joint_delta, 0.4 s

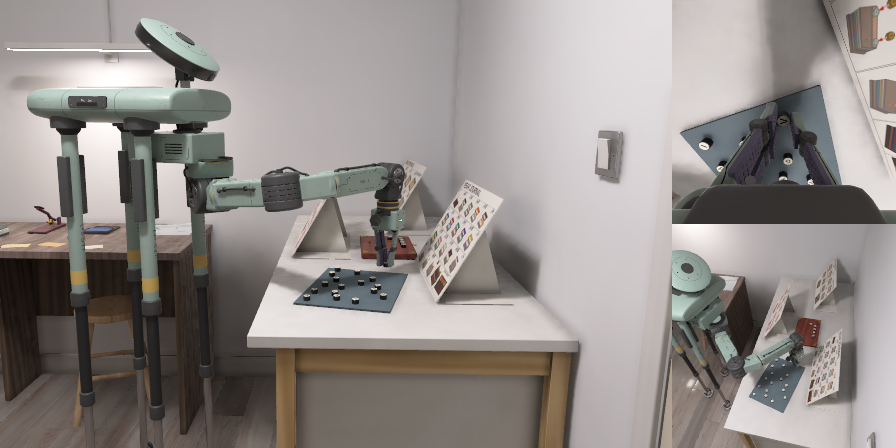R joints 40 97 -86 100 97 -92 -11, 731 95 49, 0 0 -100, 95 -31 0, 16. Torso joints 610. Base. Camera 1022 -1515 462, -26 95 -19, 96 27 1

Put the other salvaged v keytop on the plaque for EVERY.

R411539501473538500864493 T499 B500500500
